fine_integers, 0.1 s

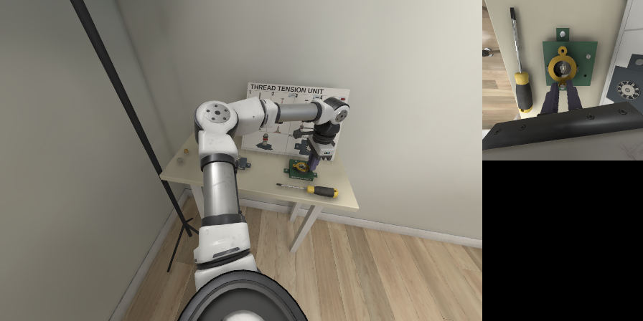R 719 -265 54, 0 0 -100, 100 5 0, 16. Base. Head 1 42. Camera 253 2 495, 74 2 -67, 2 -100 0
71945,-26480,5381,21619,22774,-36,1583,0,0,0,203,7372

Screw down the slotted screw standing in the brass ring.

71963,-26497,5402,21555,22831,-35,0,11,11,1,203,7372
